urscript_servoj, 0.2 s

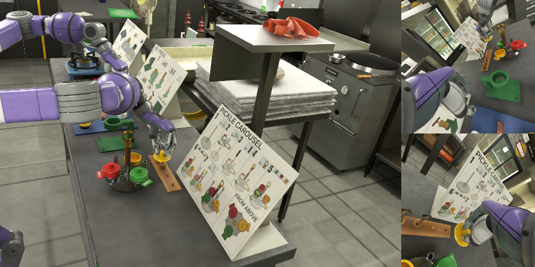R joints 128 32 -114 94 -120 86 -91, 589 -199 144, -7 -25 -97, 88 -46 6, 9, tips 14 35 124, 23 58 125, 6 60 125, -10 42 59. L joints 128 62 -100 97 107 -56 -16, 538 222 203, 0 0 -100, -66 75 -1, 33, tips 15 -23 124, 24 -70 125, 6 -70 125, -10 -40 66. Torso joints 452. Base. Camera 250 -1068 748, 41 77 -49, 90 -42 11
servoj([2.2375, 0.5569, -1.9887, 1.6433, -2.0863, 1.5070, -1.5932]) # right
rq_move(230) # right
set_thumb([0.014, 0.035, 0.124]) # right
set_index([0.023, 0.058, 0.125]) # right
set_middle([0.006, 0.060, 0.125]) # right
set_ring([-0.010, 0.042, 0.059]) # right
servoj([2.2274, 1.0747, -1.7427, 1.6986, 1.8629, -0.9690, -0.2856]) # left
rq_move(168) # left
set_thumb([0.015, -0.023, 0.124]) # left
set_index([0.024, -0.070, 0.125]) # left
set_middle([0.006, -0.070, 0.125]) # left
set_ring([-0.010, -0.040, 0.066]) # left
set_torso([0.452])
set_base([0.000, 0.000, 0.0000])

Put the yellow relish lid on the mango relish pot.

servoj([2.2395, 0.4276, -1.9415, 1.5676, -2.0335, 1.5555, -1.5911]) # right
rq_move(255) # right
set_thumb([0.014, 0.040, 0.122]) # right
set_index([0.023, 0.055, 0.124]) # right
set_middle([0.006, 0.056, 0.123]) # right
servoj([2.2253, 1.0750, -1.7432, 1.6979, 1.8636, -0.9671, -0.2874]) # left
set_thumb([0.015, -0.022, 0.124]) # left
set_index([0.024, -0.071, 0.125]) # left
set_base([0.000, 0.000, -0.0002])
